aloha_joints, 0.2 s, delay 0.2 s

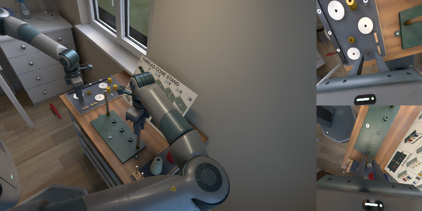R joints 90 28 -86 109 -89 94 152, 551 -80 175, 0 0 -100, 94 33 0, 25. L joints 97 66 -115 127 -99 74 -124, 457 357 60, 0 0 -100, -9 -100 0, 43. Torso joints 655. Base. Camera 269 -418 798, 52 46 -72, 75 -64 13
[1.694, 1.160, -2.004, 2.210, -1.730, 1.287, -2.171, 0.33, 1.571, 0.481, -1.500, 1.902, -1.551, 1.634, 2.653, 0.20, 0.655, 0.000, 0.000, 0.000]

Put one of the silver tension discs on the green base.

[1.633, 1.149, -2.021, 2.182, -1.787, 1.238, -2.169, 0.33, 1.558, 0.481, -1.485, 1.905, -1.562, 1.644, 1.596, 0.20, 0.655, 0.000, 0.000, 0.000]
